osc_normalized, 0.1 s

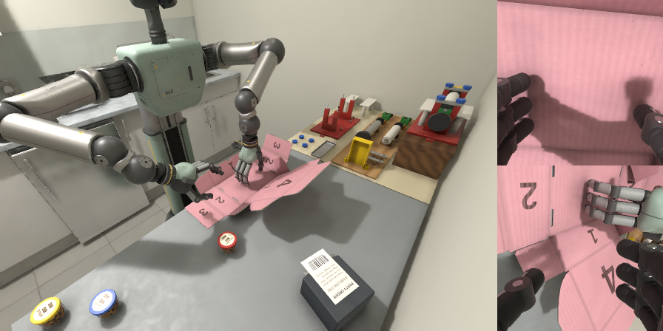R 533 -190 136, 18 77 -61, -20 64 74, 65, tips 0 -42 145, 23 40 147, 0 40 147, -23 40 147. L 510 25 30, -1 1 -100, 1 100 1, 91, tips 0 58 145, 23 -51 147, 0 -51 146, -23 -50 146. Base. Camera 1010 -502 613, -56 58 -59, 74 68 -4

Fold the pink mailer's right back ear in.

[0.013, -0.006, -0.013, 0.005, -0.005, 0.007, -0.05, 0.000, 0.000, 0.000, 0.000, 0.000, 0.000, 0.000, 0.000, 0.000, 0.000, 0.000, 0.000, 0.000, 0.005, 0.001, 0.000, 0.000, 0.000, -0.30, 0.000, -0.009, 0.000, 0.000, 0.009, 0.000, 0.000, 0.009, 0.000, 0.000, 0.009, 0.000, 0.000, 0.000, 0.000]
